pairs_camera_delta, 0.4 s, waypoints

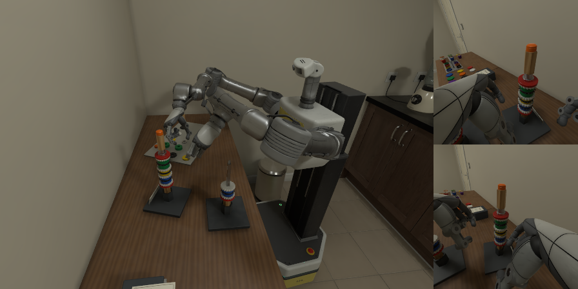R -153 -16 949, 35 93 15, -69 36 -62, 35, tips 14 16 126, 16 86 127, 7 47 80, -11 44 71. L -102 34 861, -49 66 57, 30 -49 82, 27, tips 15 -21 122, 17 -80 123, 7 -47 80, -11 -43 72. Base. Camera 710, 2 -85 -52

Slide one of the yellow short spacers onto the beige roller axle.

R: position x=-86 y=-76 z=+64 rotation rx=+0.3 ry=+0.0 rz=+0.1 grip=+1 thumb thumb_x=+0 thumb_y=+0 thumb_z=+0 index index_x=+0 index_y=+0 index_z=+0 middle middle_x=+0 middle_y=+0 middle_z=+0 ring ring_x=+0 ring_y=+0 ring_z=+0 | L: position x=-19 y=-27 z=+144 rotation rx=+0.1 ry=-1.0 rz=-0.4 grip=+1 thumb thumb_x=+0 thumb_y=+0 thumb_z=+0 index index_x=+0 index_y=+0 index_z=+0 middle middle_x=+0 middle_y=+0 middle_z=+0 ring ring_x=+0 ring_y=+0 ring_z=+0 | base forward=+0 left=+0 turn_left=+0.0
